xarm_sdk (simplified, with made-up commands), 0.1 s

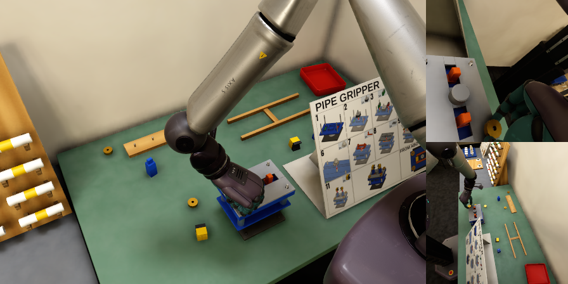R 373 100 126, 0 0 -100, -82 -58 0, 10, tips 14 28 124, 16 64 125, 7 44 64, -10 41 57, -22 41 52. Camera 64 433 807, 53 -43 -73, -63 -78 0
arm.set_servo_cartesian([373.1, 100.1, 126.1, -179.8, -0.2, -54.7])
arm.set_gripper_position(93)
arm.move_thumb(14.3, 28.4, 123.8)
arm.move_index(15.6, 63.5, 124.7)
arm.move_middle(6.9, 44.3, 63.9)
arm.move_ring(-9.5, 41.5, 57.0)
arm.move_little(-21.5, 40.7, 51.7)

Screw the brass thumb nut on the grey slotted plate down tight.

arm.set_servo_cartesian([372.9, 99.7, 125.5, -179.9, -0.2, -55.7])
arm.set_gripper_position(123)
arm.move_thumb(13.3, 25.4, 123.8)
arm.move_index(15.6, 66.5, 124.7)
arm.move_middle(6.9, 43.8, 64.8)
arm.move_ring(-9.7, 41.5, 57.2)
arm.move_little(-21.4, 40.0, 52.5)
